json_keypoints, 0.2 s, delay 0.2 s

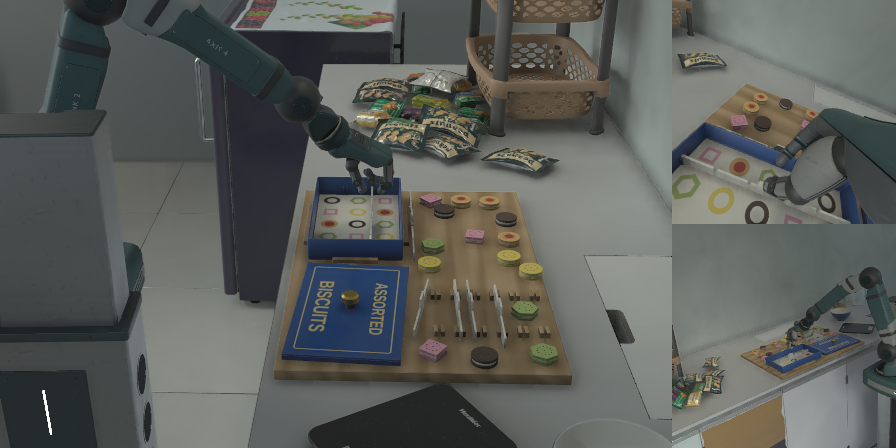R 234 -502 96, 36 -6 -93, -18 -98 -1, 8, tips 15 30 125, 15 64 126, 7 43 74. Base. Camera -1314 -429 783, 90 0 -44, -1 -100 -1
{"arm": {"points": [191.1, -495.3, 208.2, 236.6, -488.0, 96.5, 231.6, -516.0, 96.3], "thumb": [15.2, 30.1, 124.9], "index": [15.1, 63.6, 125.7], "middle": [6.5, 43.5, 73.8]}, "base": [0.0, 0.0, 0.000]}

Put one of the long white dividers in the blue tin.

{"arm": {"points": [191.5, -504.1, 207.5, 235.6, -498.0, 95.4, 231.4, -521.5, 95.1], "thumb": [15.2, 35.1, 123.4], "index": [15.6, 59.6, 124.2], "middle": [6.4, 43.0, 73.6]}, "base": [0.1, 0.0, -0.001]}
